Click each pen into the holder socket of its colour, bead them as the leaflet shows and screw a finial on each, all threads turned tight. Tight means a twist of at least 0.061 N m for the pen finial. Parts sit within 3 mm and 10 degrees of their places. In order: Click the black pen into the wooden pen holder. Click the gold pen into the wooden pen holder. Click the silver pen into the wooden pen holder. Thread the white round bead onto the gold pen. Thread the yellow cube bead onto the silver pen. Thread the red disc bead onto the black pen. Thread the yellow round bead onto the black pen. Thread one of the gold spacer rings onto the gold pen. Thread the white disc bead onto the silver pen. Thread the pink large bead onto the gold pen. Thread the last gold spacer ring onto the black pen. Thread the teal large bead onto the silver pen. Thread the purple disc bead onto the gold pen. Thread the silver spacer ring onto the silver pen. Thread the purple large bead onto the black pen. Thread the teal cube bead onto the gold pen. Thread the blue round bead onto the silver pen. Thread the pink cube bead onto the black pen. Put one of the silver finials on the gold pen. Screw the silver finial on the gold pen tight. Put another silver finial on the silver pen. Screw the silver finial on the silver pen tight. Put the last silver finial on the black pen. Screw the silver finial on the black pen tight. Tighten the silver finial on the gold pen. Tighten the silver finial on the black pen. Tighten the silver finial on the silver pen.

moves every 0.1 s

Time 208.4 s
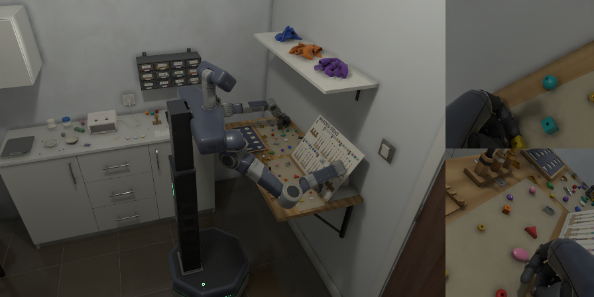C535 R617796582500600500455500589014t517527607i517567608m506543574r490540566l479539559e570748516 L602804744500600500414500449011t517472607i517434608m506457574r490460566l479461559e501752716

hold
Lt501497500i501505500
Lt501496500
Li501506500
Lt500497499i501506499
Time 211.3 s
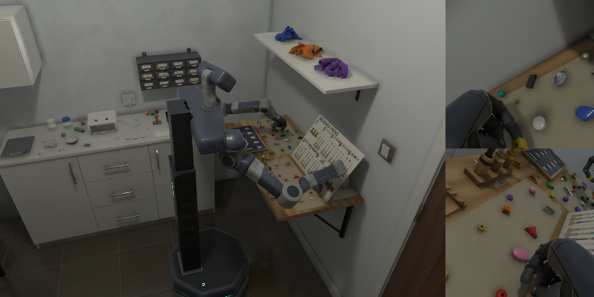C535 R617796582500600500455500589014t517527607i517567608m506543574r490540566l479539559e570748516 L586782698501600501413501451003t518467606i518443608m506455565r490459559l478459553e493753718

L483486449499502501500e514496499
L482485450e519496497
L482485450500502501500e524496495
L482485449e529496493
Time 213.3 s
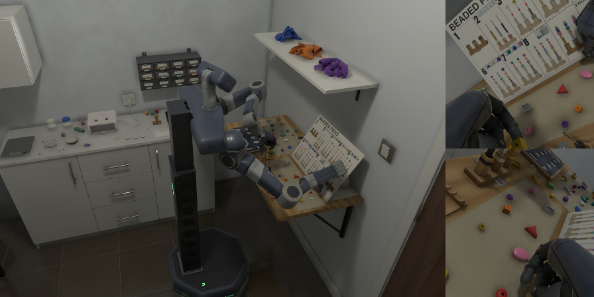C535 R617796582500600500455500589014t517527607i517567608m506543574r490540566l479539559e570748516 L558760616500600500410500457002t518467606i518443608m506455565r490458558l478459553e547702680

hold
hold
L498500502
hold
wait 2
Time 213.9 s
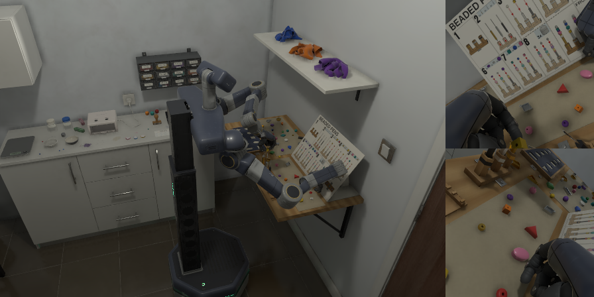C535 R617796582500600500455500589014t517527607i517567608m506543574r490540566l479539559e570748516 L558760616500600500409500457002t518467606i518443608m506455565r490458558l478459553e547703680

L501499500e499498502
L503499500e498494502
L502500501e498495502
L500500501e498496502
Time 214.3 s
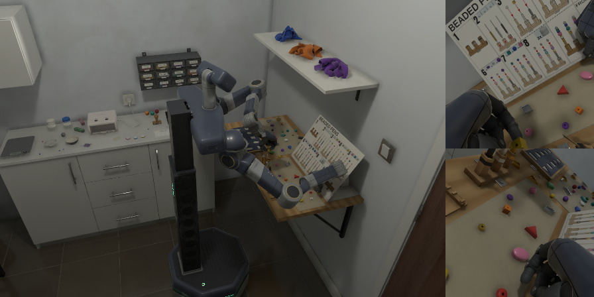C535 R617796581500600500455500589014t517527607i517567608m506543574r490540566l479539559e570748516 L559760616500600500409500458002t518467606i518443608m506455565r490458558l478459553e546701681

Le499499501
hold
hold
L499502500e499498500
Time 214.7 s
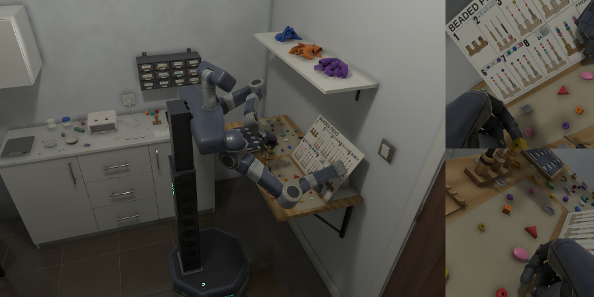C535 R617796581500600500455500589014t517527607i517567608m506543574r490540566l479539559e570748516 L559760616500600500409500457002t518467606i518443608m506456565r490458558l478459553e546700681

L499505500e499496499
L499505500e498493499
L498505500e498492499
L498504500
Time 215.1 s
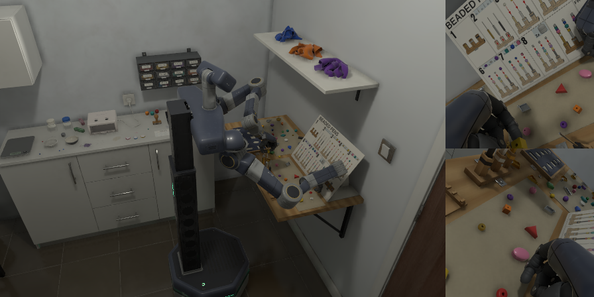C535 R617796581500600500455500589014t517527607i517567608m506543574r490540566l479539559e570748516 L559763616500600500409500457002t518467606i518443608m506456565r490458558l478459553e545698680

L499503501
L499503501
L498504501
L498505500
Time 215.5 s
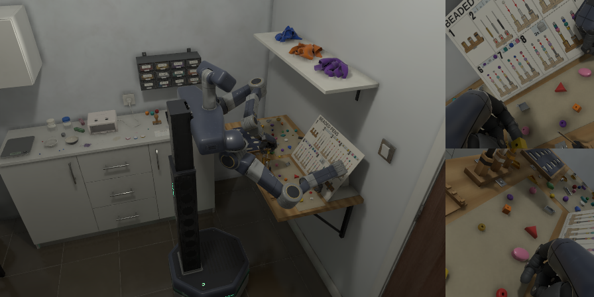C535 R617796581500600500455500589014t517527607i517567608m506543574r490540566l479539559e570748516 L559764616500600500410500457002t518467606i518443608m506456565r490458558l478459553e546698680

L498507500
L498510500
L499513501
L499512501
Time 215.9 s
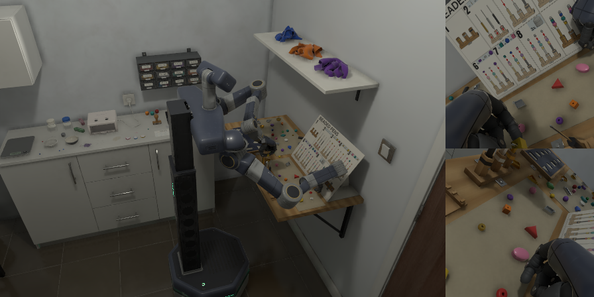C535 R617796581500600500455500589014t517527607i517567608m506543574r490540566l479539559e570748516 L559769616500600500409500457002t518467607i518443608m506456565r490458558l478459553e547701679

L498510501
hold
L499501500
hold
hold
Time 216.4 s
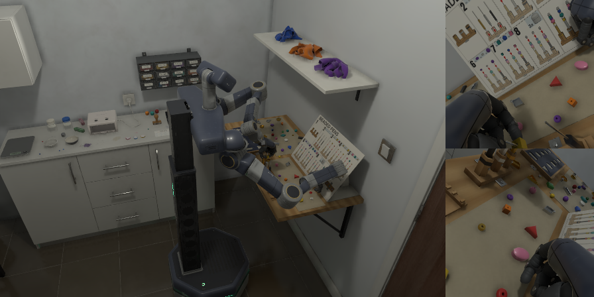C535 R617796581500600500455500589014t517527607i517567608m506543574r490540566l479539559e570748516 L559771616500600500409500458003t518467607i518443608m506456565r490458558l478459553e547703678

Li501504498
Lt500499500i500501500
Lt500501500i500499500
Lt500503501i500498500
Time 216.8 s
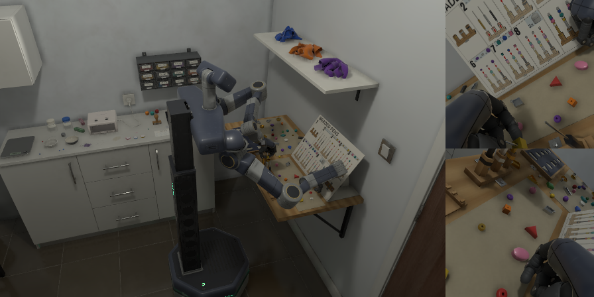C535 R617796581500600500455500589014t517527607i517567608m506543574r490540566l479539559e570748516 L559771616500600500409500458003t517467607i518442609m506456565r490458558l478459553e547703678

Lt500504500i500497499
Lt500505500i499496500
Lt500503499i499494499m500501504r500500502l500500502
Lt500500499m500500506r500500504
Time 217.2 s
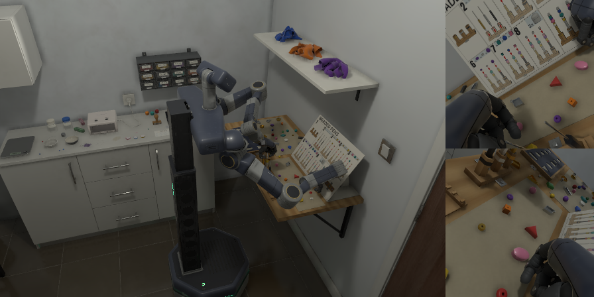C535 R617796581500600500455500589014t517527607i517567608m506543574r490540566l479539559e570748516 L559771616500600500409500457011t517472607i518438608m506456566r490458558l478459553e547703678

Li500497500m500501507l501501505
Lt500499500m500500505r499500503
Lm500500503l500501504
Lm500500502r500500502l500500502
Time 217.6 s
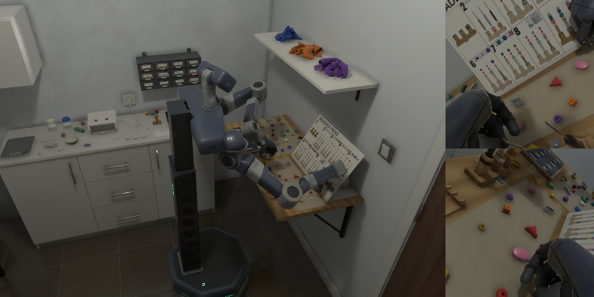C535 R617796581500600500455500589014t517527607i517567608m506543574r490540566l479539559e570748516 L559771616500600500409500457011t518471606i518434608m506456573r490458563l478461559e547703678

hold
L499498501t500502500i500499500
L499491501r500501501l500500501e497492502
L499483502500501500500t500501500
L503477510500502500500r500501501
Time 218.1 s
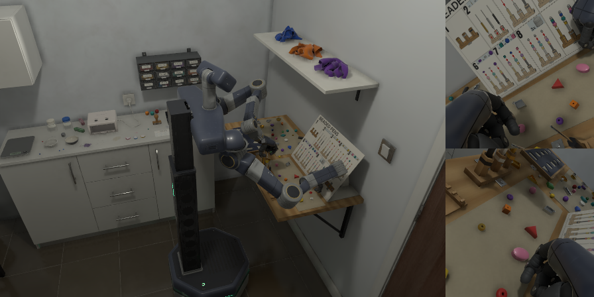C535 R617796581500600500455500589014t517527607i517567608m506543574r490540566l479539559e570748516 L559767616500600500409500458013t518473606i518434608m506457574r490459565l478461559e546700679

L509477521500503500500r500501501
L516491534500505500500
L520508542500507500500e468505549
L521520544500508500500e466511546
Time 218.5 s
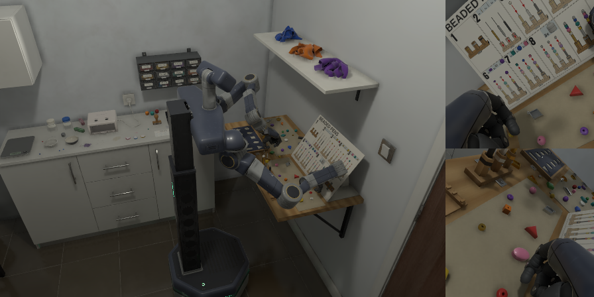C535 R617796582500600500455500589014t517527607i517567608m506543574r490540566l479539559e570748516 L566764629500600500406500465013t518473606i518434608m506457574r490460566l478461560e535698697

L520526541500508500500e467517541
L519529539500509499500e467518535
L519531538500509499500e468518530
L519531539500508500500e470518525
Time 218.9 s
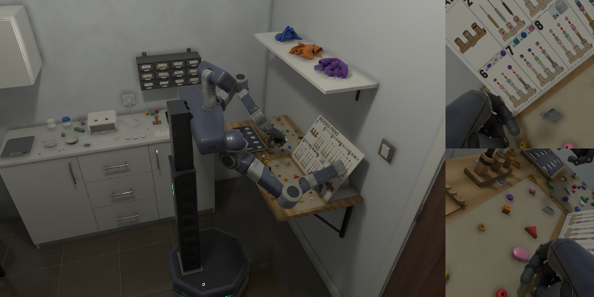C535 R617796582500600500455500589014t517527607i517567608m506543574r490540566l479539559e570748516 L575776647500600500403500478013t518473606i518434608m506457574r490460566l478461560e521706712

L519531538500508500500e474517519
L516531533500507499500e480515514
L513531526500505499500
L507526515
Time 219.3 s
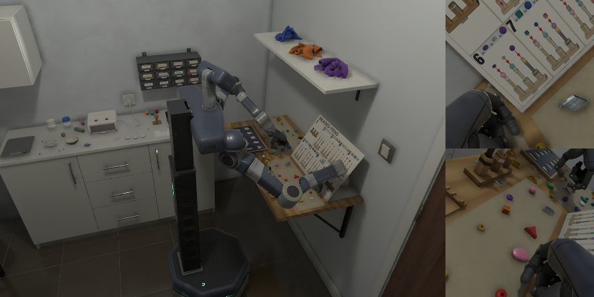C535 R617796582500600500455500589014t517527607i517567608m506543574r490540566l479539559e570748516 L583790662500600500401500488013t518473606i518434608m506457574r490460566l478461560e512713719

L502520505500501500500
L500510501
L499503500
hold
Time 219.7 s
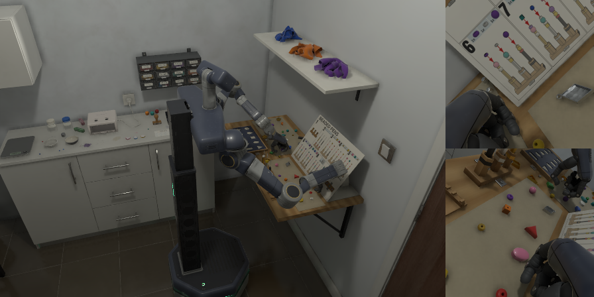C535 R617796582500600500455500589014t517527607i517567608m506543574r490540566l479539559e570748516 L584796663499600500401499489013t518473606i518434608m506457574r490460566l478461560e512717719

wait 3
R499499500 L500499499
hold
hold
R499499501
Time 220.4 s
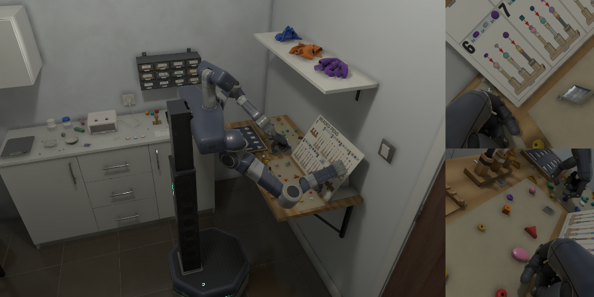C535 R617796582500600500455500589014t517527607i517567608m506543574r490540566l479539559e570748516 L584796663499600500401500489013t518473606i518434608m506457574r490460566l478461560e512717719

hold
R499499500
R498501499
R497503499
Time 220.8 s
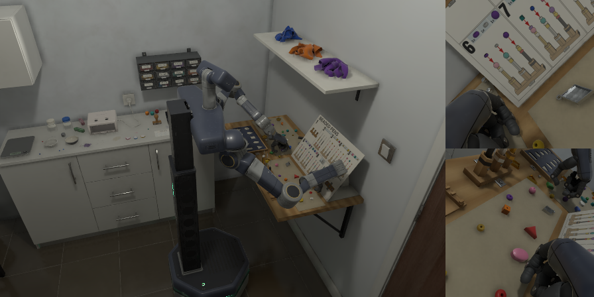C535 R617796582500600500455500589014t517527607i517567608m506543574r490540566l479539559e570748516 L584796663499600500401500489013t518473606i518434608m506457574r490460566l478461560e512717719

R496506499
R496509498
R496512498
R496513499
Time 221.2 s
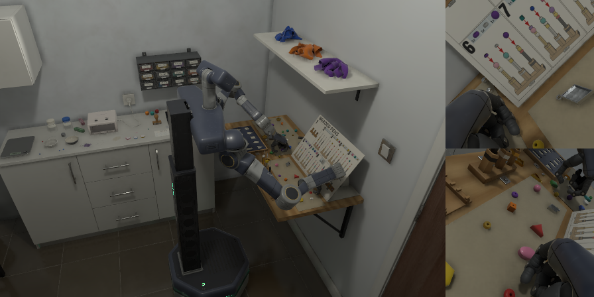C535 R616800581500600500455500589014t517527607i517567608m506543574r490540566l479539559e569750515 L584796663499600500401500489013t518473606i518434608m506457574r490460566l478461560e512717719

R497512499e500503501
R498508499
R499504500
hold
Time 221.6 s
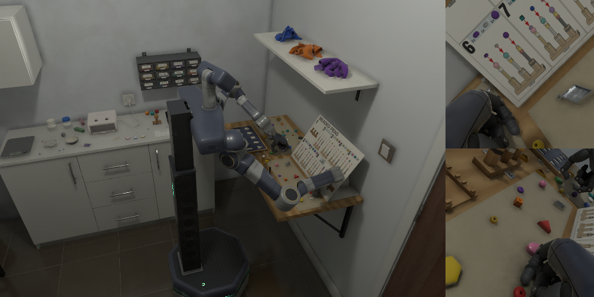C535 R615804581500600500455500589013t517526607i517567608m506543574r490540566l479539559e568752515 L584796663500600500401500489013t518473606i518434608m506457574r490460566l478461560e512717719

hold
Rt501505499i501496500
Ri501495500
hold
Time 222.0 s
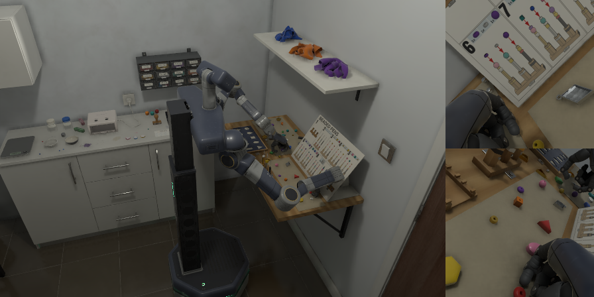C535 R615804581500600500455500589008t518530606i518563607m506543574r490540566l479539559e568752515 L584796663499600500401500489013t518473606i518434608m506457574r490460566l478461560e512717719

Rt500502500i500496500
R500500499i500496501
Rt500502501i500496501
Rt500503500i500496500
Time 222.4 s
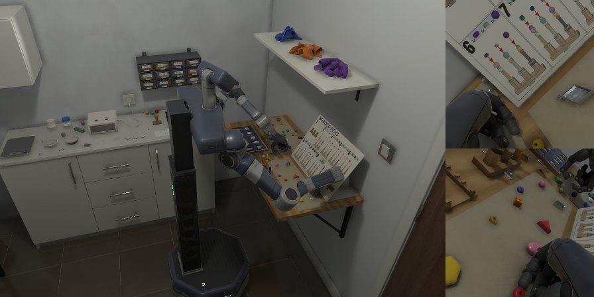C535 R615804581500600500455500589004t518532607i518559608m506543574r490540566l479539559e568752516 L584796663500600500401500489013t518473606i518434608m506457574r490460566l478461560e512717719

Rt500504500i501495500
Rt500500499i500499499
Rt501502498i501497498m500500498r500501498l500500498
Rt501503497i501496497m500500497r500500497
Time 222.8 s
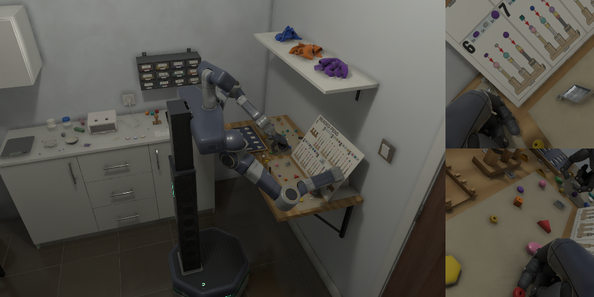C535 R616804581500600500455500589003t518533606i519558607m506543573r490540565l479539558e568752516 L584796663499600500401500489013t518473606i518434608m506457574r490460566l478461560e512717719

Rt501505498i501496498m500500497l501500497
Rt500504499m500500497r500500497 L499499499
Ri500496499m500500497r500500497l501501498
Rm500500497l500500498
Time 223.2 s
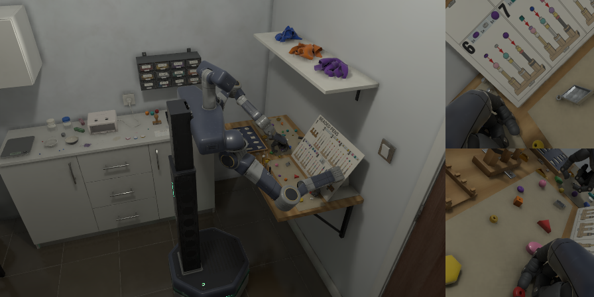C535 R615804581500600500455500589002t518534606i519558607m507543569r491540561l479540555e568752515 L584796663500600500401500489013t518473606i518434608m506457574r490460566l478461560e512717719

Rm500500497r500500497l500500498
R499500500
Rm500500497r499500497l500501498
hold
hold
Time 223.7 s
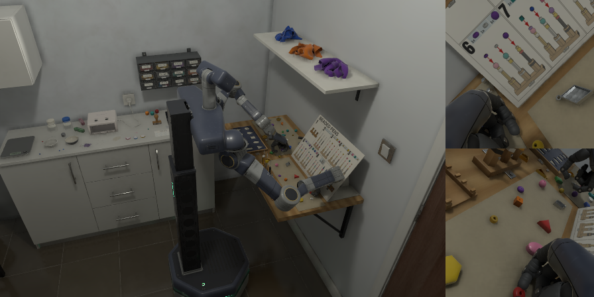C535 R615804581500600500455500589002t518534606i518558607m507543565r490540558l479540553e568752515 L584796663499600500401500489013t518473606i518434608m506457574r490460566l478461560e512717719

R499492500m500501498r500501499l500501498
R497484501
R490475504500504500500t500504498i501495498
R482470507500508500500m500501499r500502499e493494485
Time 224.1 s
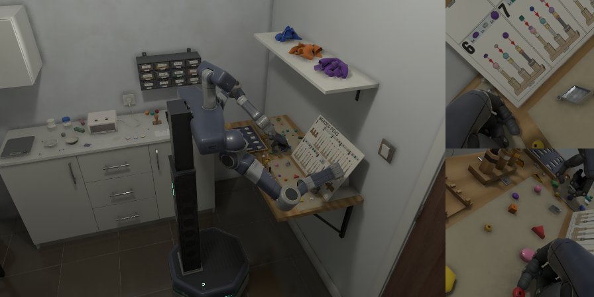C535 R614798582500600500457500590002t518534606i518558608m507544563r490541557l478541551e568750514 L584796663499600500401499489013t518473606i518434608m506457574r490460566l478461560e512717719

R472469511500513500500
R464471515500516500500
R463473516500517500500 L499500500
R465475515500518500500
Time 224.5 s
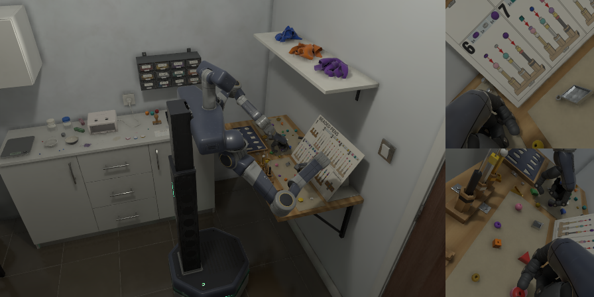C535 R600785588501600499478501598003t517534606i518558608m507545563r490542556l478541551e562750505 L584796663500600500401500489013t518473606i518434608m506457574r490460566l478461560e512717719

R466476514501518500500e490496487
R466476514501517501500e494492489
R466476514500517501500
R466476515500518501500
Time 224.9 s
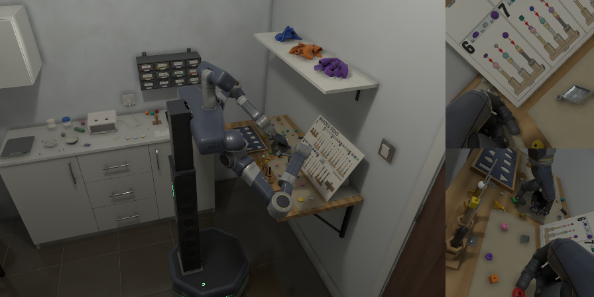C535 R585774594500600500505500600003t517534606i518558608m507545563r490542556l478541551e559747500 L584796663499600500401499489013t518473606i518434608m506457574r490460566l478461560e512717719

R465475515501518500500
R463475515501517500500
R465476515500516501500
R469478514500514501500
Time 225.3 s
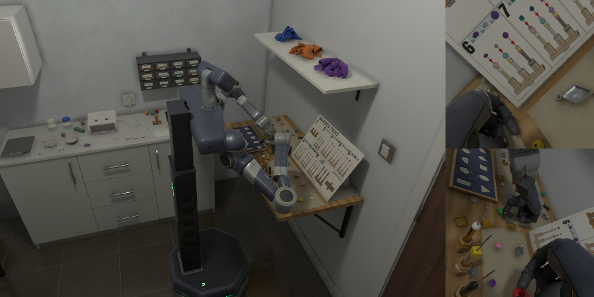C535 R570764600501600500530500595003t517534606i518558608m507545563r490542556l478541551e564740502 L584796663499600500401500489013t518473606i518434608m506457574r490460566l478461560e512717719

R476486510500509501500
R484495506500505501500
R492499502e504494503
hold
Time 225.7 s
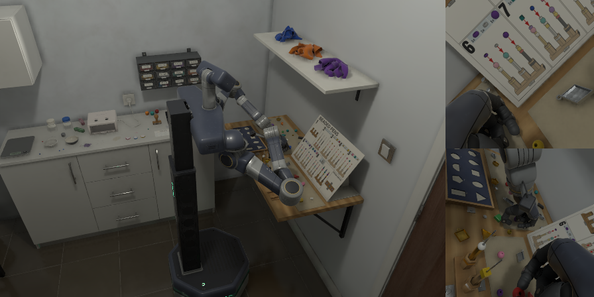C535 R563760604500600500539500592003t517534606i518558608m507545563r490542556l478541551e569735507 L584796663499600500401500489013t518473606i518434608m506457574r490460566l478461560e512717719

hold
hold
R499503501
R499506502
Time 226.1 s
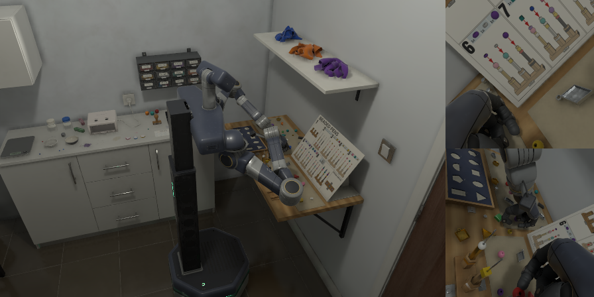C535 R563761603500600500539500592003t517534606i518558608m507545563r490542556l478541551e569735506 L584796663499600500401500489013t518473606i518434608m506457574r490460566l478461560e512717719

R499507501
R499506500
R499504499
R499503499
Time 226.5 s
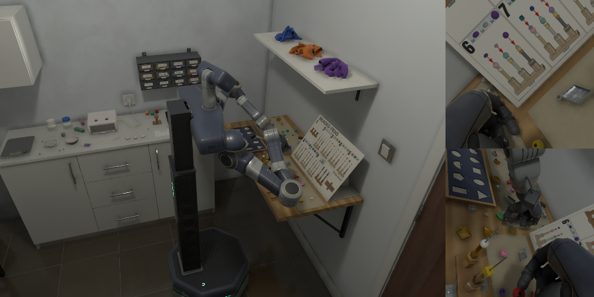C535 R563763604500600500539500592003t517534606i518558608m507545563r490542556l478541551e568737506 L584796663499600500401500489013t518473606i518434608m506457574r490460566l478461560e512717719

R499503500
R499503500
R499505500
R499507500
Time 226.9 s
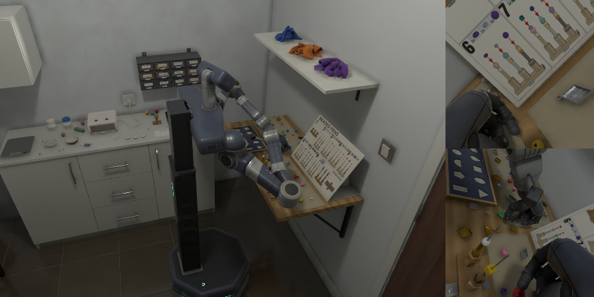C535 R563765604500600500539500592002t517534606i519558608m507545563r490542556l478541551e568738506 L584796663500600500401500489013t518473606i518434608m506457574r490460566l478461560e512717719

R499511500
R499513500
R499515500
R499517500
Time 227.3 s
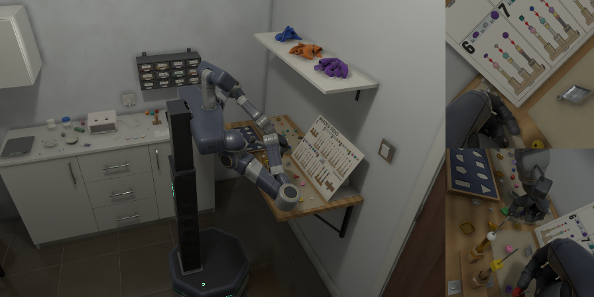C535 R563771604499600500539500592002t517534606i519558608m507545563r490542556l478541551e566742505 L584796663499600500401500489013t518473606i518434608m506457574r490460566l478461560e512717719

R499518500500500499500e493509496
R499517499e493508496
R499513500e495507498
R499508500e497504499
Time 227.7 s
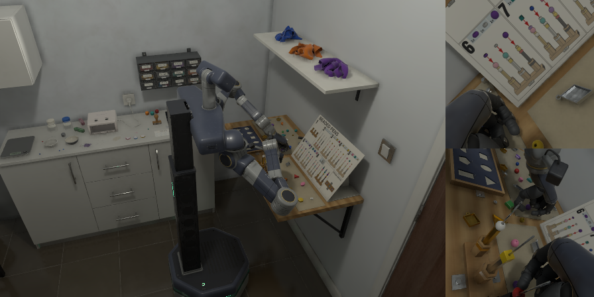C535 R563778604500600500539500592002t517534606i519558608m507545563r490542556l478541551e563746504 L584796663499600500401499489013t518473606i518434608m506457574r490460566l478461560e512717719

hold
hold
hold
Rt500502499i500497498
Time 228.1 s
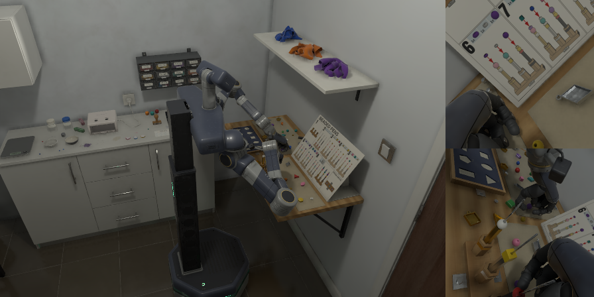C535 R563779604500600500539500592002t517534606i519558608m507545563r490542556l478541551e562746504 L584796663499600500401500489013t518473606i518434608m506457574r490460566l478461560e512717719

Rt501500500i500499500
Rt500498500i500502500
Rt500496501i500503500
Rt500495501i500504500
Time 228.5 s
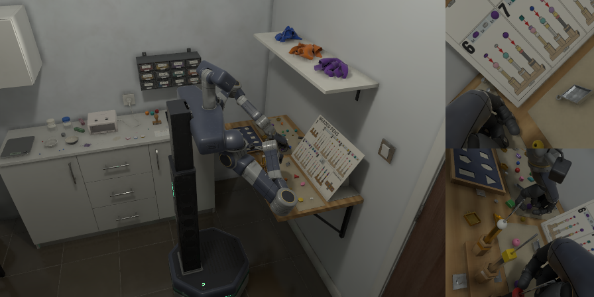C535 R563779604500600500539500592005t518532606i518559608m507545563r490542556l478541551e562746504 L584796663499600500401500489013t518473606i518434608m506457574r490460566l478461560e512717719

Rt499494501i499507500m500499503r500499502l500499501
Rt500497499m500499506r500497503l501497503
Rr500498506l500498505
Rm500500506r500499504
